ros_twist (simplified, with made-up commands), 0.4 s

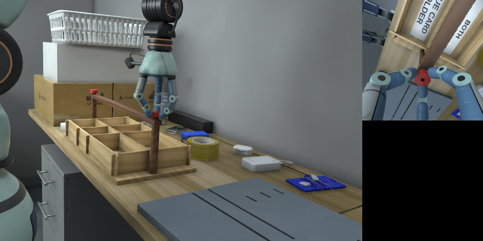R 346 69 173, -1 0 -100, 100 -5 -1, 20, tips 0 -18 146, 16 9 146, -16 9 146. Base. Camera -61 -661 325, 54 82 -20, 84 -54 6

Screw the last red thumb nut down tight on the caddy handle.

twist: {linear: {x: -0.001, y: 0.001, z: 0.000}, angular: {x: -0.01, y: 0.00, z: -2.09}}
gripper: {position: 0.005}
thumb: {thumb_x: 0.000, thumb_y: 0.000, thumb_z: 0.000}
index: {index_x: 0.000, index_y: 0.000, index_z: 0.000}
middle: {middle_x: 0.000, middle_y: 0.000, middle_z: 0.000}
cmd_vel: {linear: {x: 0.000, y: 0.000}, angular: {z: 0.000}}
